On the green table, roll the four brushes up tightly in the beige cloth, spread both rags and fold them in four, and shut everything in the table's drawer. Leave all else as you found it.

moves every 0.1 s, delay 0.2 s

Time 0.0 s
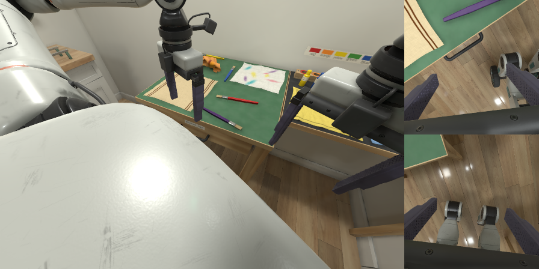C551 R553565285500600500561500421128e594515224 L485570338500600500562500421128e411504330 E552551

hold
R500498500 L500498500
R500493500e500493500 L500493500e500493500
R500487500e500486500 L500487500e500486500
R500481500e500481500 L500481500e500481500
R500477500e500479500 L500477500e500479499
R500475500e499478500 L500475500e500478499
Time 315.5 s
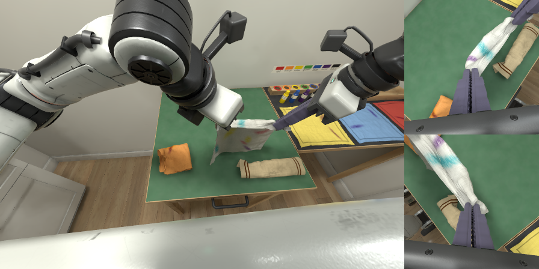C554 R554577315474594523565500576003e632535260 L512569312535585539575500433003e420539297 E494554

R499514512 L499515512
R499515513 L499515513
R499515514 L499515514
R499514515 L499515516
R499515516 L499515516
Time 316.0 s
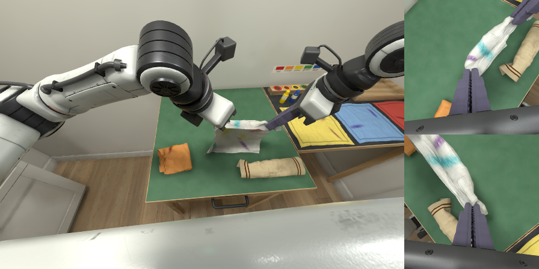C554 R554586322474594523565500576003e631538263 L512578319535585539575500433003e417545295 E494554

R499515518 L498515517
R499515518 L498516518
R499515518 L498515518
R498515518 L499515518
R498515517 L499516517
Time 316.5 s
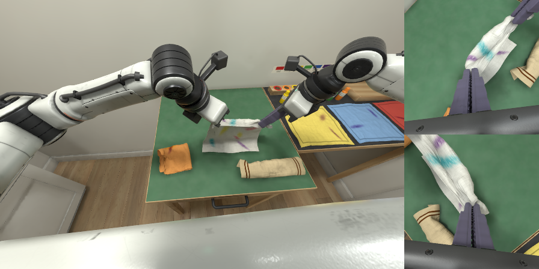C554 R553594331474594523565500576003e628542269 L511586329535585539575500433003e416549294 E494554

R499516517 L499516517
R499516517 L499515517
R499516517 L498515516
R499516517 L498516516
R499515517e492504510 L499516517
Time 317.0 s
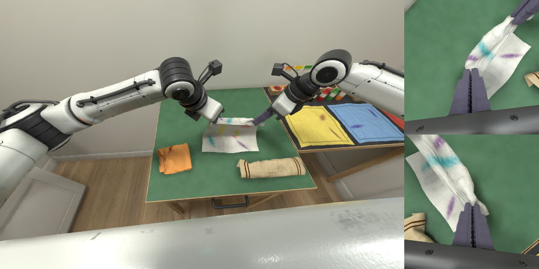C554 R552602340474594523565500576003e625545273 L511594337535585539575500433003e416553293 E494554

R499516517e492503510 L499516517
R499514516 L498515515
R499509509 L499509509
L500503503
hold
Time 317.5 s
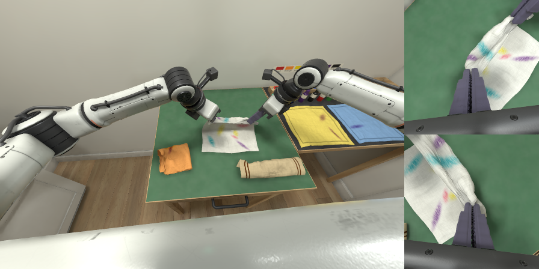C554 R552611349474594523565500576003e621549278 L510603346535585539575500433003e417556292 E494554

hold
hold
R500502496 L500504496
R500505492 L499508492
R500506491 L498511491e495503497
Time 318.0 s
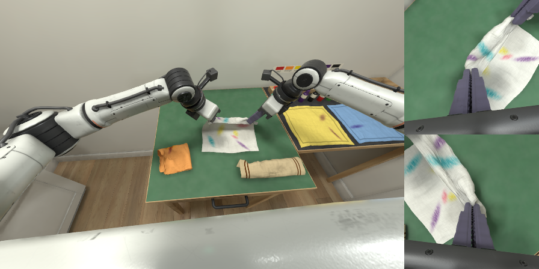C554 R551611348474594523565500576003e620549278 L510604346535585539575500433003e417557292 E494554

R500506491 L498512491
R499507490 L499512490
R499508489 L499512490
R500508489 L499512489
R500509488 L499513488
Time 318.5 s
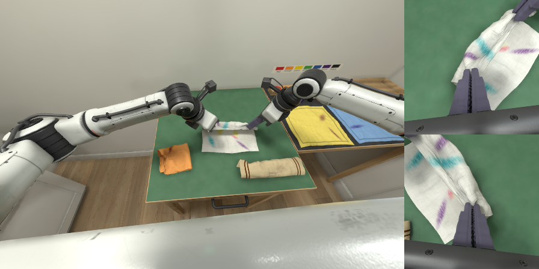C554 R551615344474594523565499576003e622550276 L509610341535585539575500433003e415559290 E494554

R499510487 L499514487
R500510487 L499514487
R500509488 L499514487
R500509489 L499512489
R499508490 L499510490
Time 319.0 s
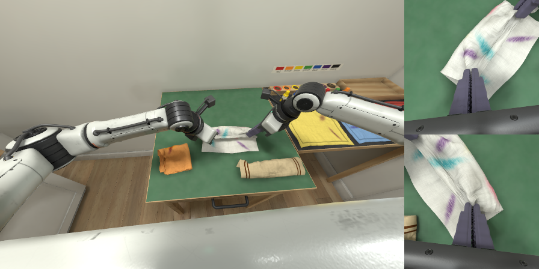C554 R551620336474594523565499576003e625550271 L509618333535585539575500433003e413565287 E494554

R499506491 L499509491
R500505491 L499508493
R500505492 L500507493
R500505494 L500505494
R500504495 L500504496
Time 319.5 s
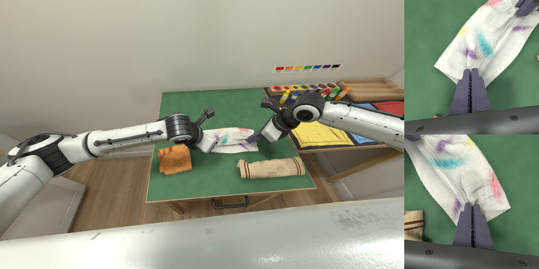C554 R551624332474594523565500576003e626551269 L508623329535585539575500433003e412568285 E494554

hold
L500501499
hold
hold
R500502499 L500502500
R501504498 L500504500
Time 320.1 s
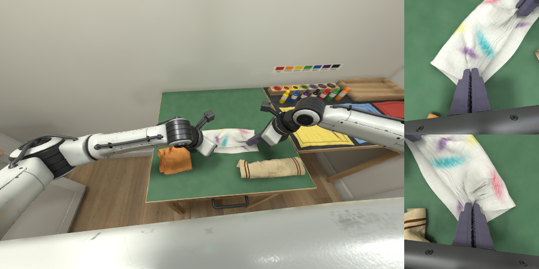C554 R551625330474594523565500576003e626551268 L508624327535585539575500433003e411569284 E494554

R501506498 L500505500
R500505499 L500505500
hold
R500501500 L500501500
hold
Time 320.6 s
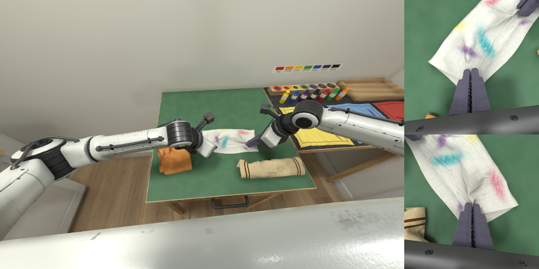C554 R551627329474594523565500576003e626551267 L508627327535585539575500433003e412570284 E494554

hold
R501501501500500500513 L499500501500500500513
R502500502 L498500502
R503500502 L497500503
R503500503 L497500503
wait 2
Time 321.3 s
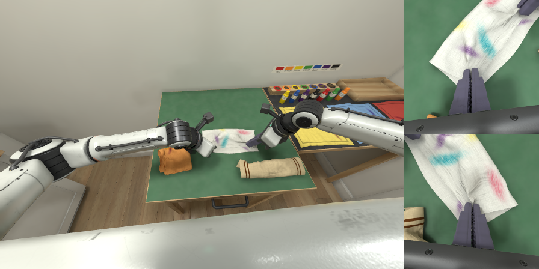C554 R552627330474594523565500576003e627551267 L508627328535585539574500433008e411570284 E494554

hold
hold
hold
hold
R501500501500500500514 L499500501500500500515
R502500502 L498500502
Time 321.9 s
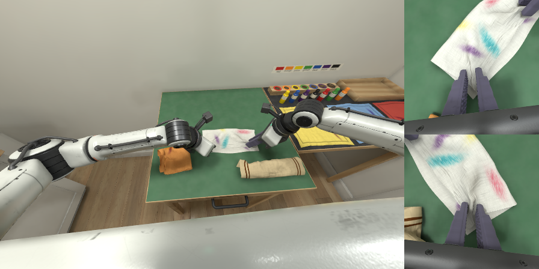C554 R552627330474594523565499576016e627551267 L507627328535585539575500433016e411570284 E494554

R502500503 L497500503
R502500503 L497500502
hold
hold
hold
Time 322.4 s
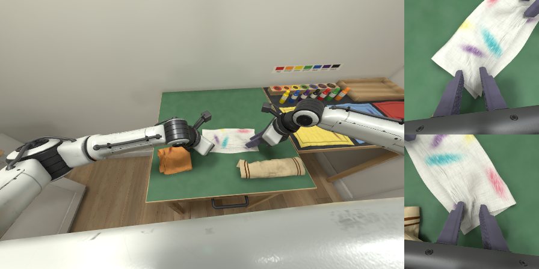C554 R553627331474594523565500576030e627551267 L506627329535585539575500433031e410569283 E494554

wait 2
R500496500 L500496500
R501492500 L500492500
R501489500 L499490501e499491505
R500489500 L499489501e499491505
R500489500 L500488500
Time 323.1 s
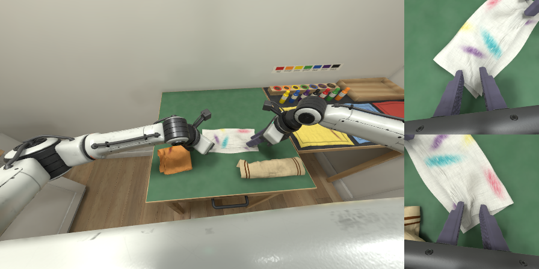C554 R553624331474594523565499576030e627550267 L506624329535585539575500433031e410567284 E494554

R500488500499501499500 L500487499
R500486501498505498500 L496485500501500499500
R499485501497510498500 L491485499503500497500
R498485502497512497500 L486484497504500497500
R497484502496512497500 L480482495503500497500
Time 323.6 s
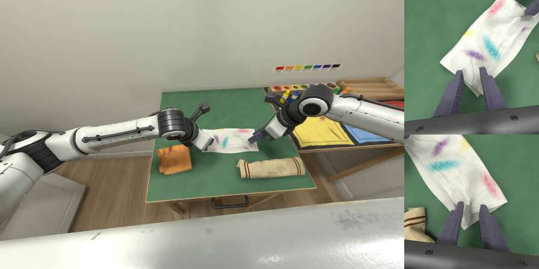C554 R553618332477595523570500572030e627549268 L505617329536584540575500433031e408565285 E494554

R497483503496512497500 L474480494503500497500
R497482503496512497500 L470480493504500497500
R497481504496512497500 L467479492504500496500
R497482504496512497500 L467479492503500497500
R498489502498507498500 L479487495
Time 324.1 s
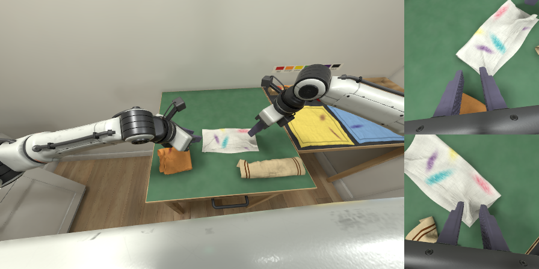C554 R551607333488597520586500552030e621548278 L489605326542578547575500434031e389560274 E494554

hold
R501500501500500500500 L500500501500500500500
R500500500
R496500500500501500531e498497503 L498500499
R480501501498505500500 L489497496
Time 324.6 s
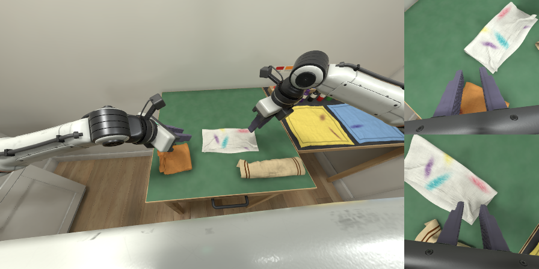C554 R551604334491598518589499546030e619548280 L484601324543577548575500433031e383558269 E494554

R464502502495509500500 L479494494
R457503502494511500500 L475494493
R459505501495512500500 L476494493
R463506500495512500500 L478495493
R466507501495512500500 L480495494
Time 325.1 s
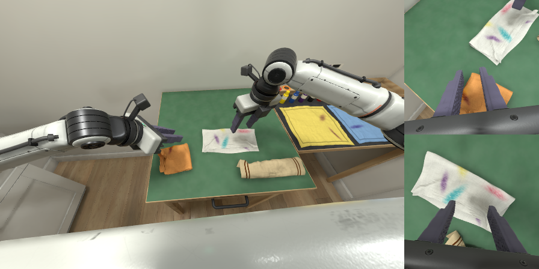C554 R533606335494599512595502530061e604552294 L473599321543577548575500434031e375553260 E494554

R469508501495512500500 L481496495
R472509501495511500500 L483497495
R476509500495511501500 L486498495
R479510499496511501500e480503507 L488498496
R482512499498507499500 L489499497
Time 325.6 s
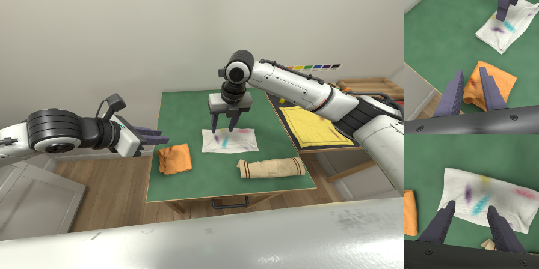C554 R517610335496600502600504508061e587555302 L464597318543577548575500433031e369548250 E494554

R484513499500502498500 L490500497
R486516499500500497500 L491500497
R488519499500499497500 L492500497
R491521500500500497500 L494501498
R494521500500500497500 L495501499
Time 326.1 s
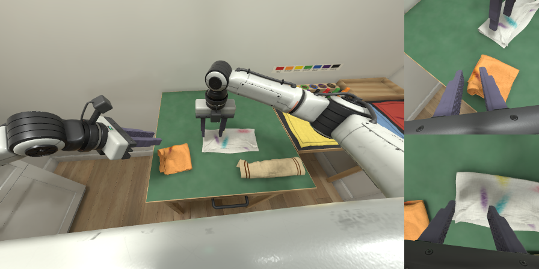C554 R508619335500600500600500502061e577558304 L458596317543577548575500433031e366546244 E494554

R497513500
hold
hold
R500503500
R500506500
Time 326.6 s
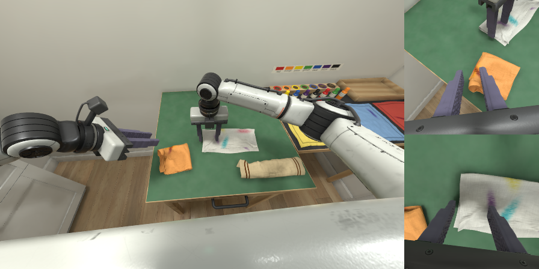C554 R506624334503600500600497502061e573560304 L457597316543577548575500433031e365545242 E494554

R500507500
R500507500
R501507500
R501507500
hold
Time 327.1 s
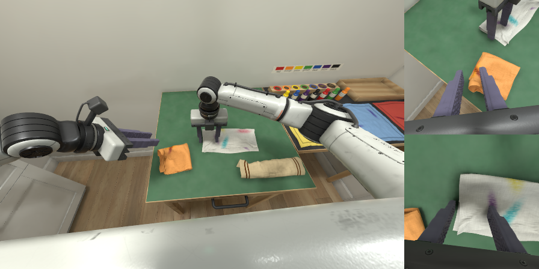C554 R507628334503600500600497502061e573562304 L457597316543577548575500433031e365545242 E494554

hold
L500500500
R501501500500500500497
R503501500
R504501500
R505501500
R503501500500500500497
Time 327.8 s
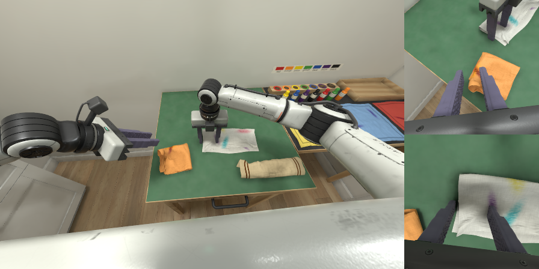C554 R507629334503600500600497502059e574562303 L457597316543577548575500433031e365545242 E494554

hold
R500501500500500500497
hold
R500501500500500500497
hold
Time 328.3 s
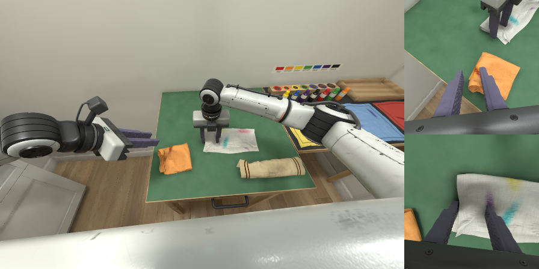C554 R509629335503600500600497502052e575562303 L457597316543577548575500433031e365545242 E494554

R500501500500500500497
hold
R499501500500500501497
hold
hold
